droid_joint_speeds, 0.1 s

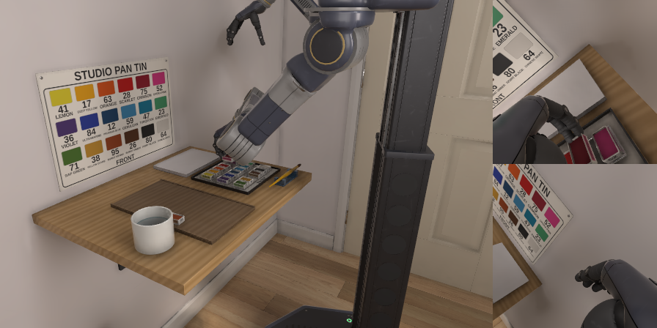R joints 92 88 -45 111 93 -98 18, 366 -383 409, 0 0 -100, 100 0 0, 96, tips 15 -12 123, 21 106 124, 4 106 125, -13 107 122, -28 104 102. L joints -20 44 -70 75 5 -77 68, 393 -199 47, 2 -1 -100, -94 35 -2, 34, tips 15 -21 124, 23 -70 125, 7 -70 125, -10 -42 56, -22 -41 51. Torso joints 674. Base. Camera 117 965 495, 17 -91 -37, -98 -18 0

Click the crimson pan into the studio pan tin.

[0.00, 0.00, 0.00, 0.00, 0.00, 0.00, 0.00, 0.00, 0.000, 0.000, 0.000, 0.000, 0.000, 0.000, 0.000, 0.000, 0.000, 0.000, 0.000, 0.000, 0.000, 0.000, 0.000, -0.02, -0.01, 0.00, -0.03, -0.01, 0.02, 0.02, 0.80, 0.000, 0.000, 0.000, 0.000, 0.000, 0.000, 0.000, 0.000, 0.000, 0.000, 0.000, 0.000, 0.000, 0.000, 0.000, 0.000, 0.000, 0.000, 0.00]
